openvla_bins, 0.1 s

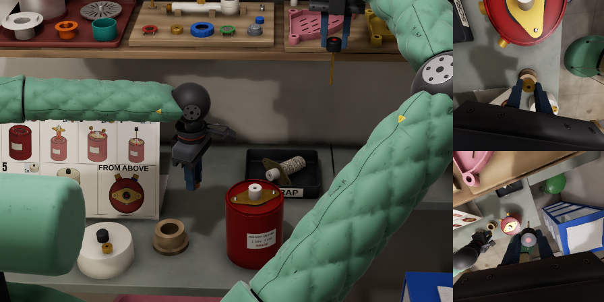R 224 -229 1475, 1 82 57, 98 9 -15, 30. L -75 69 1624, 1 82 57, -38 53 -76, 24. Camera 1182, -2 -82 -57

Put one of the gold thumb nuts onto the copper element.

128 128 128 128 128 128 0 150 123 124 130 120 124 0
